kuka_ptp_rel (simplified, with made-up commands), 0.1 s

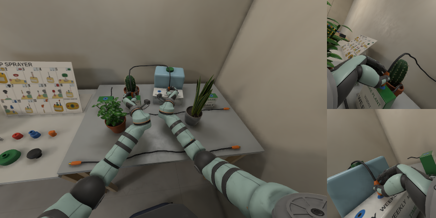R joints 46 10 -9 71 -49 -59 164, 737 -244 97, 98 8 -20, 13 -96 24, 7, tips 17 32 104, 22 53 106, 5 50 106. L joints 55 -6 -28 64 -46 -72 172, 699 -11 117, 92 -33 -19, -37 -91 -20, 6, tips 18 -32 103, 21 -52 106, 6 -50 105. Torso joints 164. Base. Head -16 34. Camera 192 -24 518, 65 -23 -72, -27 -96 6

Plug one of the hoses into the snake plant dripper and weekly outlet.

R: PTP_REL {A1 0.34, A2 -0.07, A3 -0.07, A4 -0.82, A5 -0.38, A6 0.11, A7 0.57}
R: GRIP(0.0)
L: PTP_REL {A1 0.20, A2 -0.52, A3 0.61, A4 -0.90, A5 -0.97, A6 0.56, A7 0.21}
L: GRIP(0.0)
